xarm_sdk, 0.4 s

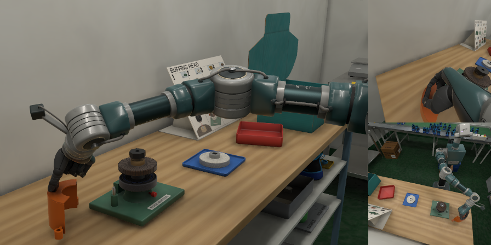R 756 43 124, 45 18 -88, 36 -93 -1, 15, tips 15 26 124, 16 67 125, 6 45 63, -10 43 56, -22 42 51. Base. Camera 160 743 538, 36 -89 -29, -93 -38 1
arm.set_servo_cartesian([756.2, 43.5, 124.1, -179.4, -28.8, 21.1])
arm.set_gripper_position(132)
arm.move_thumb(14.7, 26.1, 124.1)
arm.move_index(15.9, 67.1, 125.0)
arm.move_middle(6.3, 44.9, 62.8)
arm.move_ring(-10.4, 43.1, 55.7)
arm.move_little(-22.0, 41.9, 50.9)
base.move(0.0, 0.0, 0.0)

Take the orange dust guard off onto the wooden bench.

arm.set_servo_cartesian([757.1, 43.2, 99.3, -179.4, -29.0, 21.0])
arm.set_gripper_position(0)
arm.move_thumb(16.7, 37.6, 121.1)
arm.move_index(17.4, 56.1, 122.0)
arm.move_middle(6.3, 44.9, 62.7)
arm.move_ring(-10.1, 42.6, 55.8)
arm.move_little(-21.4, 41.2, 51.1)
base.move(0.1, -0.3, 0.0)
